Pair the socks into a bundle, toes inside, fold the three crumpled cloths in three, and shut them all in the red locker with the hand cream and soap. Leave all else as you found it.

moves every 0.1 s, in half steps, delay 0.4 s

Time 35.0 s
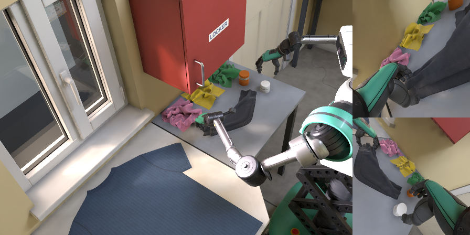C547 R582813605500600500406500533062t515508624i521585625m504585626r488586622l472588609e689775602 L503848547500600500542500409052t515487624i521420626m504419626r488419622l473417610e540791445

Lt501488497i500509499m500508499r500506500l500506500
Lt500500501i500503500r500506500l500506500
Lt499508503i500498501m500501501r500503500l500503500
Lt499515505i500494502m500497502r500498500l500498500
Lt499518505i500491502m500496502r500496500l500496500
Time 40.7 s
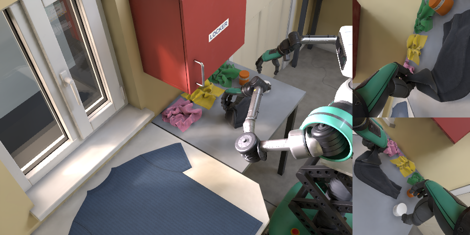C547 R582813605500600500406500533062t515508624i521585625m504585626r488586622l472588609e689775603 L530826562459587473555500416000t515452621i524440626m503443626r488449622l472446610e542790471

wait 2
L511502508498498502500
L521504518497496504500
L531506527497494505500e518496544
L534508531494492507500
L533510529494492507500
L529514526497494505500
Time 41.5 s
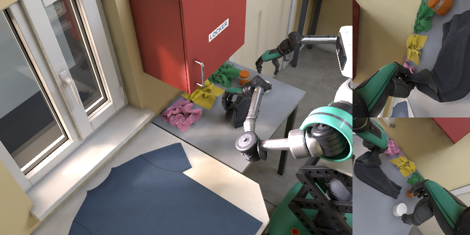C547 R582813605500600500406500533062t515508624i521585625m504585626r488586622l472588609e689775603 L531827562459587472556500417000t515452621i524440626m503443626r488449622l472447610e543790473

L524518521497496504500
L521524517498496502500
L518532514500496502500
L516536513499496504500
L514536513498496502500
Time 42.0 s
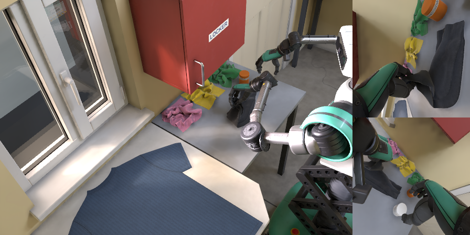C547 R582813605500600500406500533062t515508624i521585625m504585626r488586622l472588609e689775602 L539829570456583466561500421000t515452621i524440626m503443626r488449622l472447610e549790485

L512534511
L509530506500498502500
L505524503
L502512502
hold
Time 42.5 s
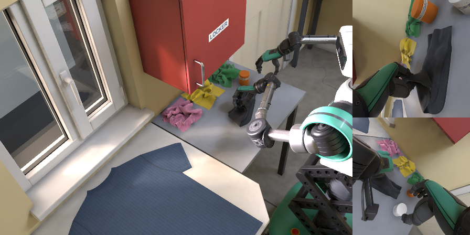C547 R582813605500600500406500533062t515508624i521585625m504585626r488586622l472588609e689775602 L544838574455581463564500423000t515452621i524440626m503443626r488449622l472447610e556793491

hold
hold
hold
hold
hold
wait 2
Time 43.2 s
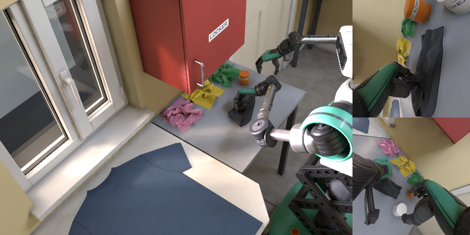C547 R582813605500600500406500533062t515508624i521585625m504585626r488586622l472588609e689775602 L545843575455581462565500424000t515452621i524440626m503443626r488449622l472447610e559794492

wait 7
L502506500
L504510503
L504512503
L504510503
L502506502t504478488i495521491m502510495r500498500l500498500
Lt501497499i496511496m501504498r500495500l500495500
Lt501510503i498504498m501500499r500493500l500495500
L500502500t502513504i500504499l500494500
Lt502512503
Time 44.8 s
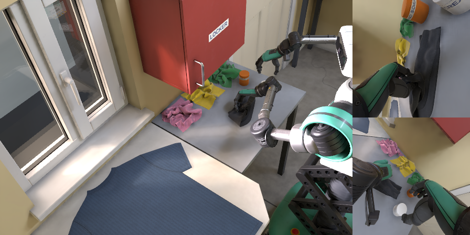C547 R582813605500600500406500533062t515508624i521585625m504585626r488586622l472588609e689775602 L546845575455581462565500424000t515452621i524440626m503443626r488449622l472447610e560795493

Lt502511502i500500499m501497500r500497500l500495500
Lt502509501i500498500m500496501r500496500l500496500
Lt502507500i500497499
Lt501504500i500497500
Lt500503500i500496500m500498500r500497500l500498500
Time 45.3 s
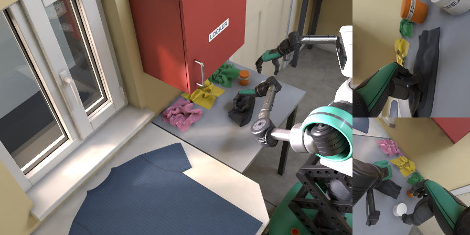C547 R582813605500600500406500533062t515508624i521585625m504585626r488586622l472588609e689775602 L546845576455581462565500424006t514464624i521442626m504443625r488442622l472440610e560795493

Lt500504500i500494501m500496500r500496500l500496500
Lt500503499i500494500
Li500495500m500498500
Lt500502499i500494500m500497500r500497500l500497500
Li500494501m500497500r500497500l500497500
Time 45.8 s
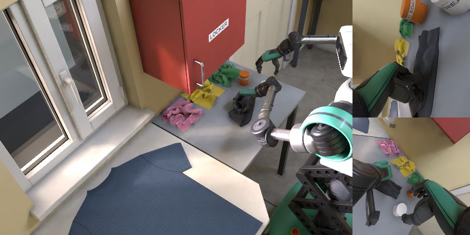C547 R582813605500600500406500533062t515508624i521585625m504585626r488586622l472588609e689775602 L546845576455581462565500424019t516473625i521439625m504439626r488438622l472436610e560795493

L502498500i500493500m500495499r500495500l500495500
Lt500502501i500493500m500495500r500495500l500495500
L502498502t500502501i500494500m500495500r500495500l501495500
L502490502502500498500t500503500i500497500m500495500r500496500l501496500
L503480505503500495500t500503500i500500501m500496500r500496500l500496500
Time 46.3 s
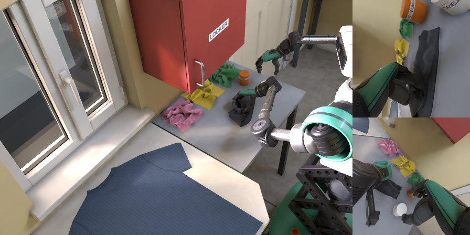C547 R582813605500600500406500533062t515508624i521585625m504585626r488586622l472588609e689775602 L546845576455581462565500424029t515476624i521431625m504434626r488433622l472431610e560795493

L505468505506502493500t500504500i500499500m500496500r500496500l500496500e484488497
L505458505508502491500i500499500
L502456502511504488500t500505500i500497500m500495500r500495500l500495499
L500458502511504486500t500502500i500499500m500498500r500498500l500498499
L495466495511504486500t500507500i500495500m500494500r500494500l500494500
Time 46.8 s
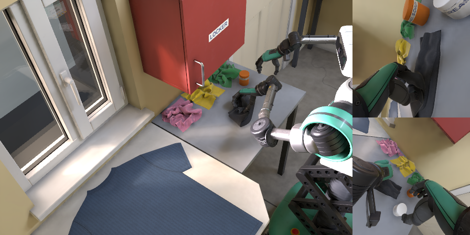C547 R582813605500600500406500533062t515508624i521585625m504585626r488586622l472588609e689775602 L547843576456582463564500424040t515480624i521424625m504426625r488426622l473424610e560794493

L490472490511506486500t500502500i500498500m500498500r500498500l500498500
L480476480512508482500t500507500i500493500m500493500r500493500l500494500
L473476472513508478500t500502500i500498500m500498500r500499500l500499500
L466478467515508478500t500507500i500493500m500494500r500494500l500494500
L462478464515508478500t500502500i500498500m500498500r500498500l500498500
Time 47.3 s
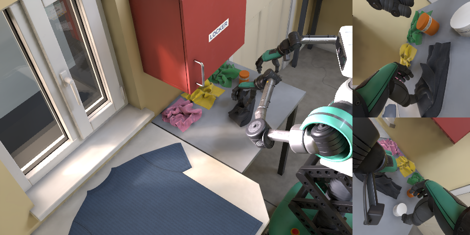C547 R582813605500600500406500533062t515508624i521585625m504585626r488586622l472588609e689775603 L547833577465590473562500421049t515485624i521421625m504421625r487421622l472418609e554792489

L459480461515510478500t500507500i500493500m500493500r500493500l501497500e470498427
L459482461515510478500t500503500i500498500m500498500r500497500l500499500e474494427
L463486462514508480500t500508500i500493500m500493500r500493500l500492497
L466488465512506482500t500503500i500498500m500497500r500497499l500495498
L471490472509506486500t500508500i500493500m500492500r500493499l500492497
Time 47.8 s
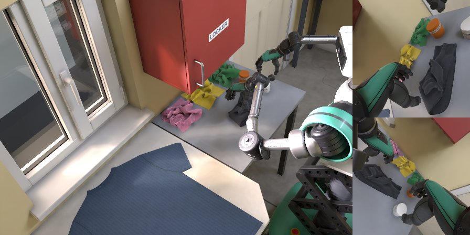C547 R582813605500600500406500533062t515508624i521585625m504585626r488586622l472588609e689775603 L540827570481597486555499417063t515492625i521414626m504414625r487414622l472410609e546794474

L478492479506504489500t500508500i500492500m500492500r500492500l499492497
L488496489503502495500
Lm500496500r500496500
hold
hold
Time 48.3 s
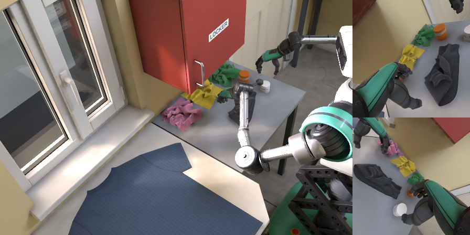C547 R582813605500600500406500533062t515508624i521585625m504585626r488586622l472588609e689775602 L531824562497600498549500413077t515499625i521407626m504407625r487407621l473407608e541793458

R486506497t500501500r500499500l500498500 L497498487t500498500i500502500m500503500r500502500
R472514496t500507500i500497500m500498500r500497500l500496500 L489496475t500496501m500501500r500505500l501504502
R460520494500498500500t500502500i500498500r500498500l500498500 L483494464t501481502i500509501m500505500r500505500
R454524495t500507500i500496500m500497500r500496500l500497500 L481492455t500497500i500503500l500501500
R450530496500498502500t501520497i499489499m500493499 L478492447500498500500t500500499i500503500m500505500r500505500l500503501
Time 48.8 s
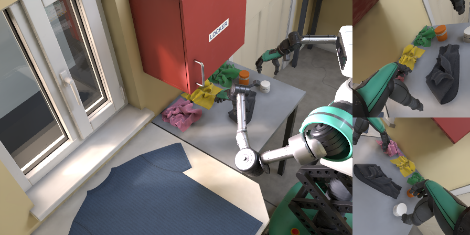C547 R582813605500600500406500533062t515508624i521585625m504585626r488586622l472588609e689775603 L530823560500600500548500412091t515506625i521400626m504400625r487399622l472400605e540793455

R450534494500498502500t500503500i500496500m500495500r500496500l500496500 L475490442t500504498i500503499m500505500r500505500l500505502
R452534494500498500500t500506500i500495500m500496500 L472488437t500496499i500502499m500505500r500505500l500505502
R456534495502498500500t499493501i500501500r500498500 L473490433500498500500t500496500i500504500m500505500r500505500l499505501
R466536497m500498500r500497500l500498500 L473488433t500497500i500505500m500505500r500505500
R476534499 L472488435t500494500m500505500r500505500l500503500
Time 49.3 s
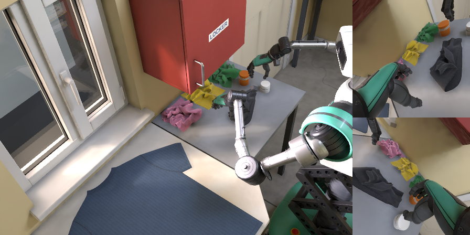C547 R570820604500600500405500531041t515522623i521577625m504580625r488581622l472583609e679781602 L524821549500600500549500413078t515499625i521406626m504406625r487406622l473407608e539791445

R485534501 L472490437t500492500i500504500m500505500r500505500l500500499e504466442
R493536503 L475490442498498498500t500490500i500506500m500505500r500505500l499501498
R496538501 L478490449t500497500i500505500m500505500r500505500l499502498
R498538502 L481492455500498500500t500497500i500506500m500505500r500505500l499495499
R498536502 L485494464t500497500i500505500m500505500r500505500l500491499
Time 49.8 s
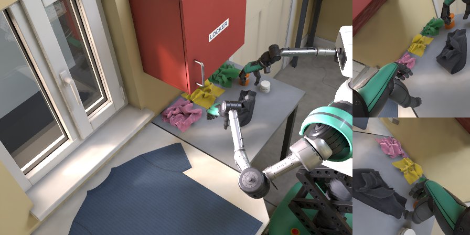C547 R560829604500600500405500530044t515518624i521577625m504576625r488577622l472579609e669786600 L516818531500600500549501413064t515493625i521413625m504414625r487414621l473417611e540786428

R498534502 L489496473i500505500m500505500r500505500l500492499
R498532500500498500500 L495498487t500496500i500505500m500505500r500504500
R500528500e498502498 Lt500496499m500502499
R500524500 Lt501485497i500508499m500504499l500499500
R500520502 Lt500499500i500501500m500501500l500501500
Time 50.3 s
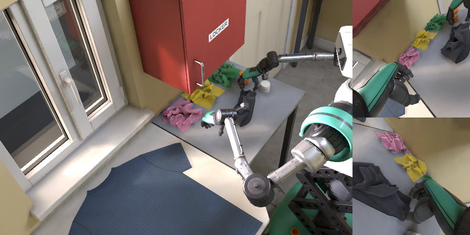C547 R559839604500600500405500530044t515517624i521577625m504576625r488577622l472579609e668790598 L511816519500600500551500414049t515485625i521421626m504421625r487422622l472411609e541778416

R500518500 Lt500495499i500503499m500502500l500506500
R500514500 Lt499506501i500497500m500499500l499510500
R502512500
R502510500 Ll500505500
Ll501503500
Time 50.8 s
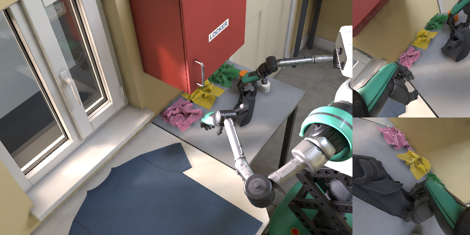C547 R559846605500600500404500530044t515517624i521577625m504576625r488577622l472579609e667792597 L510816518500600500551500414034t516476624i521428625m504426625r488425622l473412609e542777415

hold
Ll500501500
hold
Rt500502500i500498500m500498500r500498500l500498500
Rt501504500m500499500r500494500l500494500
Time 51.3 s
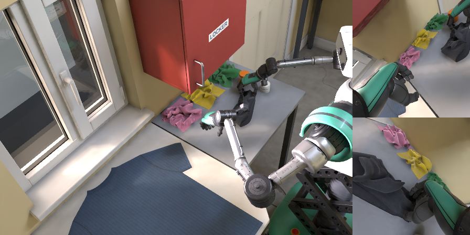C547 R559848605500600500404500530044t515518624i521577625m504576625r488577622l472579609e667793596 L510816518500600500551500414040t515480624i521426625m504425625r487425622l473423609e542777415

Rt501514498i500493499m500496499
Rt500501500i500500501m500499500r500499500l500498500
Rt501510498i500495499m500496499r500497500l500497500
Rt500497501i500500501m500499501r500501500l500501500
Rt500505500i500496500m500499500r500496500l500497500
Rt501515497i500492499m500496499r500497500l500497500
Rt500500501i500499500m500499500r500498500l500498500
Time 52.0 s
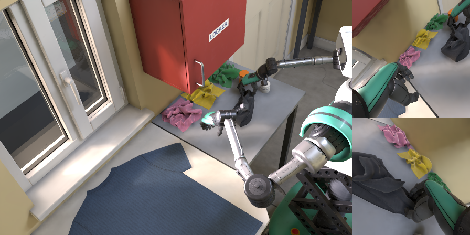C547 R559848605500600500404500530034t515524623i521573625m504573625r488572622l472574609e667793596 L510816518500600500551500414040t515480624i521426625m504425625r487425622l472423609e542777415

Rt501507499i500495499m500496500r500496500l500496500
R500502500t500494502i500502501m500502501r499500500l501500500
Rt500503500i500497500m500499500r500496500l500496500
Rt499494502i500500501m500499501r500500499l500500499
Rt500497501i500497500m500496500r500498500l500497500
